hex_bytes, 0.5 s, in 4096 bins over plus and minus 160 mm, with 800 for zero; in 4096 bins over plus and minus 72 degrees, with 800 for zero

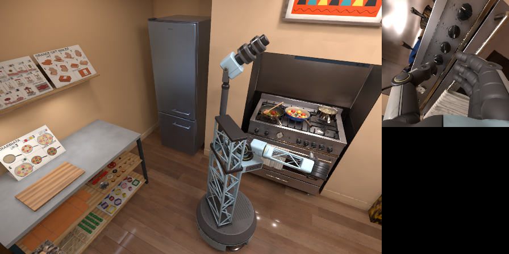R 1184 1313 1394, 46 0 89, 38 90 -20, 44, tips 0 -35 176, 30 33 178, 0 32 178, -30 32 178. Base. Camera 1288, 0 57 82, 100 0 0

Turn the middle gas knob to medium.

80A7FF7ED800800800B57800800800800800800800800800800800800800800800
